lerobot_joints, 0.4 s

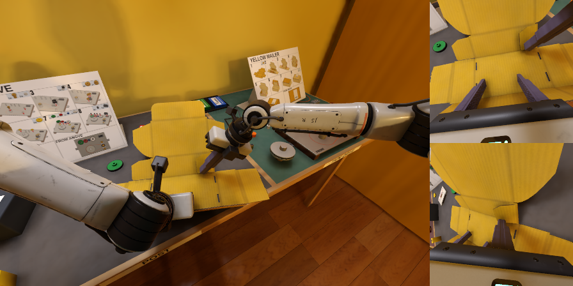R joints 90 38 -99 97 -79 50 -125, 509 -40 33, 14 52 -84, 1 -85 -53, 0. L joints 113 14 -126 131 -128 70 -55, 420 61 19, 58 -3 -81, -5 -100 0, 90. Torso joints 275. Base. Camera 151 -15 454, 75 -13 -65, -17 -99 0
{"right_j1.pos": 90.0, "right_j2.pos": 38.4, "right_j3.pos": -99.1, "right_j4.pos": 97.1, "right_j5.pos": -79.3, "right_j6.pos": 50.0, "right_j7.pos": -124.8, "right_grip.pos": 0, "left_j1.pos": 113.0, "left_j2.pos": 14.2, "left_j3.pos": -125.9, "left_j4.pos": 131.0, "left_j5.pos": -127.6, "left_j6.pos": 69.7, "left_j7.pos": -54.8, "left_grip.pos": 70, "t1.pos": 275.5, "forward.pos": 0.0, "left.pos": 0.0, "turn_left.pos": 0.0}

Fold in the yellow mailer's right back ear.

{"right_j1.pos": 91.5, "right_j2.pos": 49.1, "right_j3.pos": -98.2, "right_j4.pos": 106.4, "right_j5.pos": -78.2, "right_j6.pos": 52.4, "right_j7.pos": -126.0, "right_grip.pos": 0, "left_j1.pos": 111.4, "left_j2.pos": 13.9, "left_j3.pos": -126.9, "left_j4.pos": 129.4, "left_j5.pos": -127.7, "left_j6.pos": 68.0, "left_j7.pos": -55.5, "left_grip.pos": 70, "t1.pos": 274.4, "forward.pos": 0.0, "left.pos": 0.0, "turn_left.pos": 0.0}
